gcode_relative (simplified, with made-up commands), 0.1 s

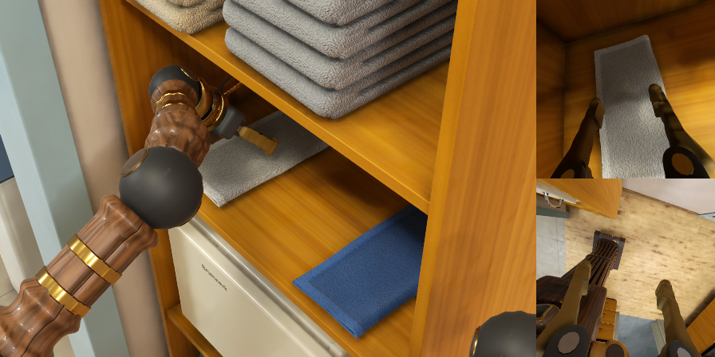R 389 -194 1403, 0 0 -100, 0 -100 0, 100. L 639 473 1290, 66 1 -75, 2 -100 0, 70. Camera 27 -363 2137, 45 58 -68, 77 -63 -4

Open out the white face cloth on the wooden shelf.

T2 G91 G1 X-16.2 Y8.2 Z5.3 A-0.1 B-0.4 C-0.3 S36.0
